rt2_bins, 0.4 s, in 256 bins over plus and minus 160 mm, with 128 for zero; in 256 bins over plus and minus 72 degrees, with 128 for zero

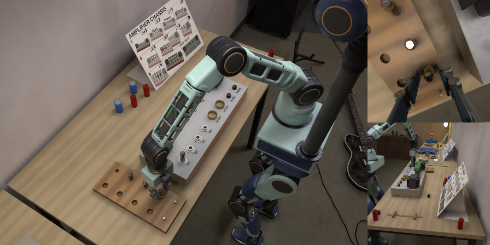R 328 458 878, 0 -1 -100, -20 -98 1, 43. Base. Camera -54 912 2040, 32 -52 -79, -85 -52 0

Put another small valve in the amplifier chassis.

0 128 128 128 128 128 128 233 128 128 128
